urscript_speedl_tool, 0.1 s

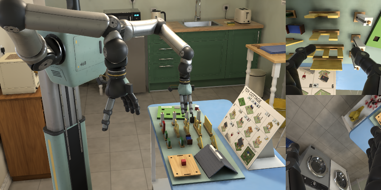R -92 480 948, 0 100 0, 57 0 82, 126, tips 0 -75 145, 23 74 147, 0 74 147, -23 74 147. L 216 762 1612, 0 100 -4, -3 4 100, 66, tips 0 43 145, 23 -102 129, 0 -41 147, -23 -102 129. Base. Camera 1722, -1 39 92, 100 3 0

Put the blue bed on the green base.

speedl(in_tool([0.000, 0.000, 0.000, 0.00, 0.00, 0.00]), a=5) # right
rq_move(0) # right
set_thumb([0.000, 0.000, 0.000]) # right
set_index([0.000, 0.000, 0.000]) # right
set_middle([0.000, 0.000, 0.000]) # right
set_ring([0.000, 0.000, 0.000]) # right
speedl(in_tool([0.003, -0.262, 0.000, -0.03, 0.00, -0.09]), a=5) # left
rq_move(120) # left
set_thumb([0.000, 0.000, 0.000]) # left
set_index([0.000, 0.000, 0.000]) # left
set_middle([0.000, 0.000, 0.000]) # left
set_ring([0.000, 0.000, 0.000]) # left
set_base([0.000, 0.000, 0.00])
